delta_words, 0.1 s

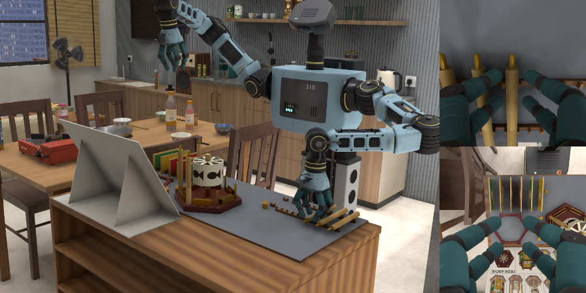R -157 171 1759, 12 98 13, 73 0 -69, 24, tips 19 -20 131, 19 20 131, -19 20 131, -19 -20 131. L 280 554 1344, 0 100 0, -72 0 69, 24, tips 19 20 131, 19 -20 131, -19 -20 131, -19 20 131. Base. Camera 590, 0 25 97, 100 -2 0

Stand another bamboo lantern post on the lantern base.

R right 0i500500500m500500500r500501500 L left 1 down 8 tipaway 0t500499501i500500500m500500500r500500500 B500500500
